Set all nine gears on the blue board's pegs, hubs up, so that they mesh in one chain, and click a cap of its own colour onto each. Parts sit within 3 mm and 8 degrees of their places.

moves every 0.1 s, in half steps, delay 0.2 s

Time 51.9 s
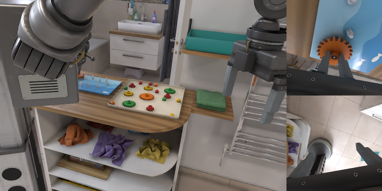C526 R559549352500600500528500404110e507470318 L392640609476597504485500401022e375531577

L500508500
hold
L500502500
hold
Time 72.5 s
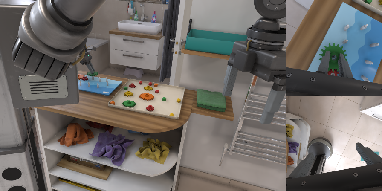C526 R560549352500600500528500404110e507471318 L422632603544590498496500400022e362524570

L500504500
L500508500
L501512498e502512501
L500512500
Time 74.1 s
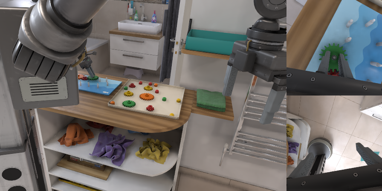C526 R559549352500600500528500404110e507471318 L422640603544590498496500400022e365528572

L500506500
hold
hold
hold
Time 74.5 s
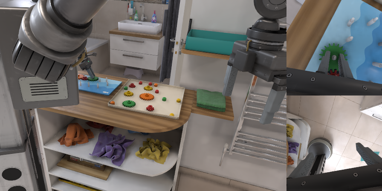C526 R559549352500600500528500404110e507471318 L422642603544590498496500400022e367529573

L501500498500500500516
hold
L500500500
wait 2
L500490500
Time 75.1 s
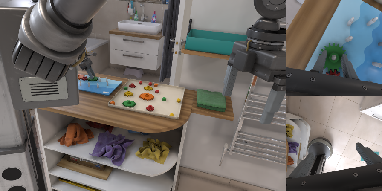C526 R559549352500600500528500404110e507471318 L422642603544590498496500400038e367529573

L500474500
L515452495499500502500
L540436491500498506500
L572442484500496511500
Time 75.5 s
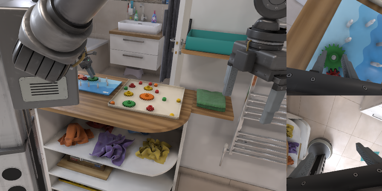C526 R560549352500600500528500404110e507471318 L422639603544590498496500400038e365528572

L595464480501494513500
L611486478500492513500
L617498478499492515500
L615504477499492515500
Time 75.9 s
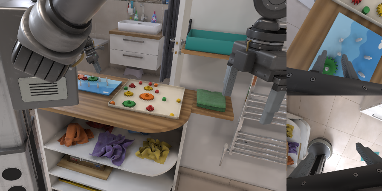C526 R559549352500600500528500404110e507471318 L437629600538593500499500400038e367525573

L616506475499492515500
L614506475499492515500
L614508475501494515500
L617510473501494515500
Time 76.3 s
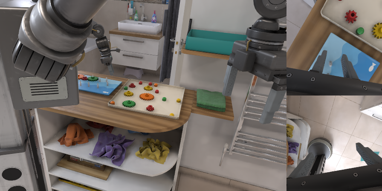C526 R559549352500600500528500404110e507471318 L459630596528596501505499400038e385531581

L614512475500492513500e635526510
L616512475500492513500
L614510476499492515500
L612512474499492515500
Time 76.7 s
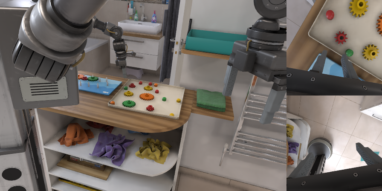C526 R560549352500600500528500404110e507471318 L482632591519598501510499400038e410538585

L612512476499492515500
L609518477499494515500
L605522475499492515500
L584528480500492513500
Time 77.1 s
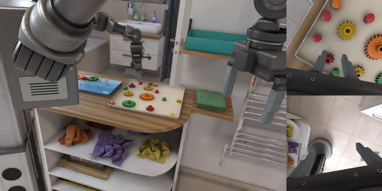C526 R560549352500600500528500404110e507471318 L504635586509600501515499401038e438542581

L554528488500494511500
L523524496
L507512498499498502500
hold
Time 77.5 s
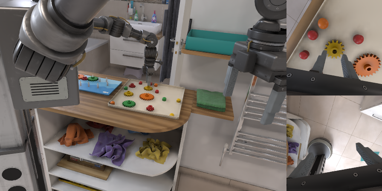C526 R560550352500600500528500404110e507471318 L519640582500600500519500402038e463547569

hold
hold
L500510500
L500520500
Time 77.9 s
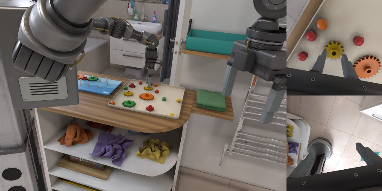C526 R559549352500600500528500404110e507471318 L520641582500600500520500402038e466548567

L499526502
L499522502
L499514502
L500506500
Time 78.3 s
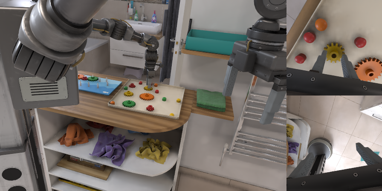C526 R559549352500600500528500404110e507471318 L520644582500600500520500402038e467550566

hold
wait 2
L500500500500500500474
hold
hold
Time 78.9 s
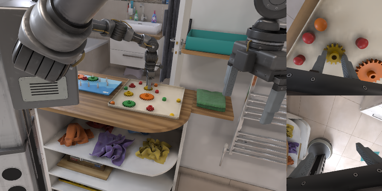C526 R559549352500600500528500404110e507471318 L520646582500600500520500402038e467551565

hold
hold
hold
L500492500
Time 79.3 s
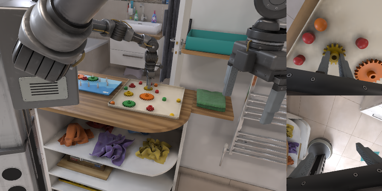C526 R560549352500600500528500404110e507471318 L520646582500600500520500402022e467551565

L500476500
L487456501
L462442505
L434444511
L407460514
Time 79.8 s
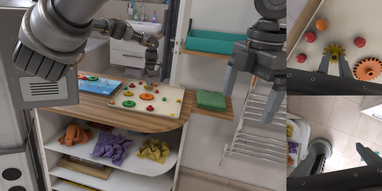C526 R560549352500600500528500404110e507471318 L519642582500600500520500402022e466548567

L391474517
L387484515
L387488515
L387490515e391478528
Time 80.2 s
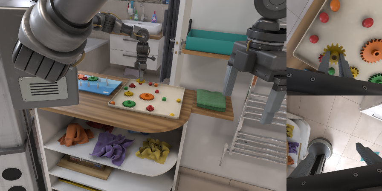C526 R559549352500600500528500404110e507471318 L503633585500600500520500402022e447543578

L387490515
L387492515
L385492517
L387494517
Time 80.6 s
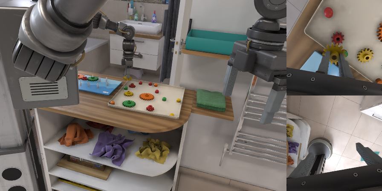C526 R560549352500600500528500404110e507471318 L481631588500600500520500402022e425539584

L389496518
L387498517
L389500516
L392504515
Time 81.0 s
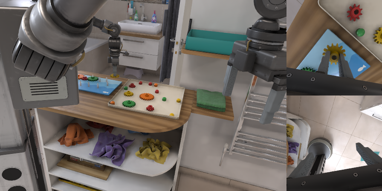C526 R559549352500600500528500404110e507471318 L461630591500600500520500402022e404536585

L414512513
L444520507
L473520503
L493512502502500501500
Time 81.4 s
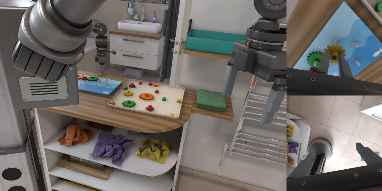C526 R559549352500600500528500404110e507471318 L438631595500600500520500402022e386532581

hold
L500500500
hold
hold
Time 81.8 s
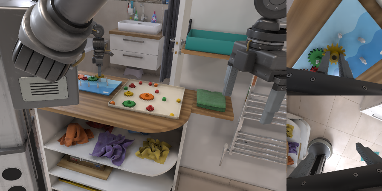C526 R560549352500600500528500404110e507471318 L435633595500600500520500402022e385531581

hold
L500502500
L500506500
L500510500500502500500
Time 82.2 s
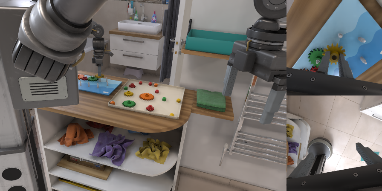C526 R559549352500600500528500404110e507471318 L434633595500600500520500402022e385531581

L500510500
L500512500
L500512500
L500512500
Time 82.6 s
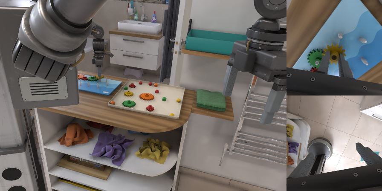C526 R559549352500600500528500404110e507471318 L434635595500600500519500402022e386532581

L500512500
L500512500
L500512500
L500512500
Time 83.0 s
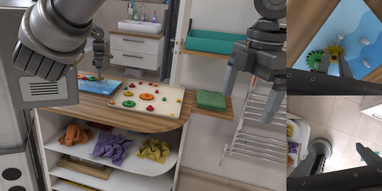C526 R559549352500600500528500404110e507471318 L434638595500600500519500402022e387532581

L501512498
L501512498
L500512500
L500512500
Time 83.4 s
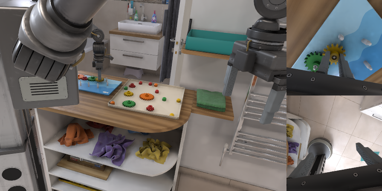C526 R559549352500600500528500404110e507471318 L434640595500600500519500402022e388533582

L500512500
hold
hold
L500500500
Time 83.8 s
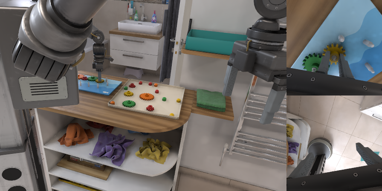C526 R559549352500600500528500404110e507471318 L434643595500600500519500402022e389534582

hold
hold
L500500500500500500515
hold
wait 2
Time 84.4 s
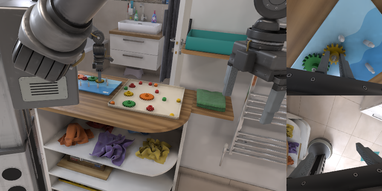C526 R559549352500600500528500404110e507471318 L434643595500600500519500402032e389534582

L500494500
L500482500
L504462500
L518440496
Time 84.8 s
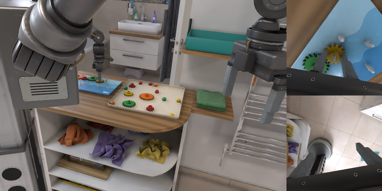C526 R559549352500600500528500404110e507471318 L435642595500600500519500402037e389534582

L543436493
L576452490
L599478488
L609496488
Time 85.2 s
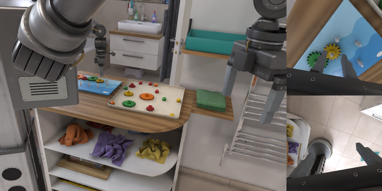C526 R559549352500600500528500404110e507471318 L440631594500600501519500402037e387532582

L609506488e601520515
L607512487
L609514488
L606520484
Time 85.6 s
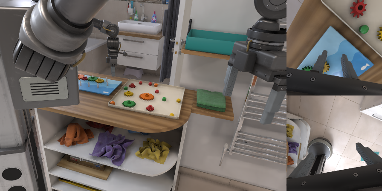C526 R560549352500600500528500404110e507471318 L461631592500600500519500402037e404536584

L606524486
L597530487
L581532490
L554532493
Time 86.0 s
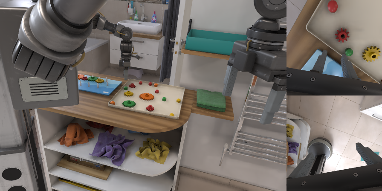C526 R559549352500600500528500404110e507471318 L482635589500600500519500402037e425540584

L527526495
L509514499
hold
hold
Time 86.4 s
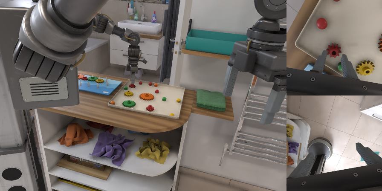C526 R560549352500600500528500404110e507471318 L492641588500600500519500402037e438545581

L500500500
hold
L500508500
L498516499
L498524499
